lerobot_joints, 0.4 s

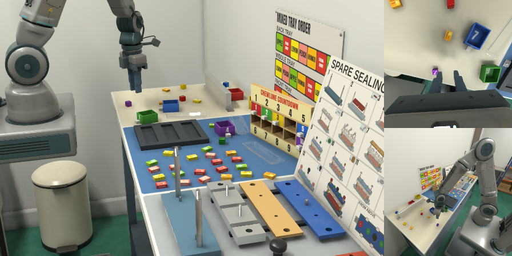R joints -5 22 30 131 -22 31 32, 379 195 75, 2 0 -100, 34 -94 0, 28. Torso joints 505. Base. Camera 205 -1472 558, 20 91 -36, 97 -22 -3
{"j1.pos": -4.9, "j2.pos": 21.8, "j3.pos": 30.4, "j4.pos": 130.6, "j5.pos": -22.3, "j6.pos": 31.0, "j7.pos": 32.4, "grip.pos": 25, "t1.pos": 505.3, "forward.pos": 0.0, "left.pos": 0.0, "turn_left.pos": 0.0}

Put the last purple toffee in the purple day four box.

{"j1.pos": -12.5, "j2.pos": 24.5, "j3.pos": 29.5, "j4.pos": 129.7, "j5.pos": -23.4, "j6.pos": 30.5, "j7.pos": 39.6, "grip.pos": 25, "t1.pos": 505.3, "forward.pos": 0.0, "left.pos": 0.0, "turn_left.pos": 0.0}
